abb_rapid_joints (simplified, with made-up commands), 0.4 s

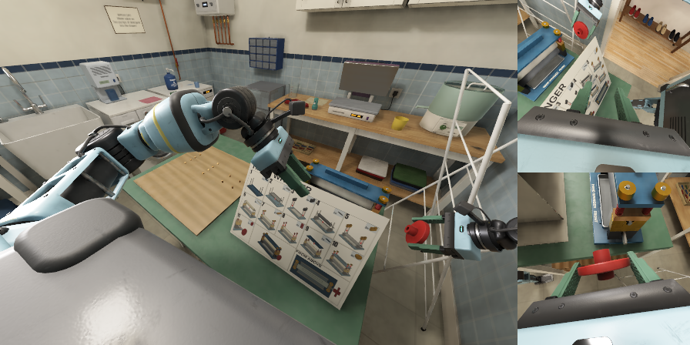R joints 87 50 -91 74 -62 49 -79, 583 -263 955, 26 59 -76, 96 -12 24, 82. L joints 91 49 -63 120 -75 65 -10, 394 76 1181, 8 -72 -69, -99 -16 5, 42. Torso joints 504. Base. Head 27 40. Camera 107 38 1439, 68 35 -64, 45 -89 0
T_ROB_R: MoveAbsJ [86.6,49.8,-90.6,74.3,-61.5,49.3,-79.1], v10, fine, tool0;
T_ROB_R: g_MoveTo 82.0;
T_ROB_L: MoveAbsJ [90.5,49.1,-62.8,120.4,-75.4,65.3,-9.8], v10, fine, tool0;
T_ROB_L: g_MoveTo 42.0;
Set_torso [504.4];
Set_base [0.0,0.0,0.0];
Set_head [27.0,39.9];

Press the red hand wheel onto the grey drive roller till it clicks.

T_ROB_R: MoveAbsJ [84.0,36.0,-92.8,53.1,-65.6,43.7,-82.3], v300, fine, tool0;
T_ROB_R: g_MoveTo 70.0;
T_ROB_L: MoveAbsJ [90.5,49.1,-62.7,120.5,-75.3,65.3,-9.7], v10, fine, tool0;
Set_base [0.0,0.2,0.0];
